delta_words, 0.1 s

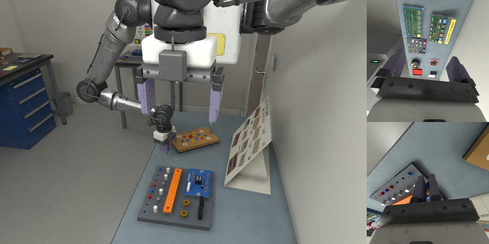R -82 680 944, 0 100 0, 57 0 82, 10. L -4 173 351, 0 100 0, 97 0 -24, 94. Base. Camera 779, 0 50 87, 100 0 0

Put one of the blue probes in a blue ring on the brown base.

R right 28 away 35 cw 9 close 4 L right 0 B500500500
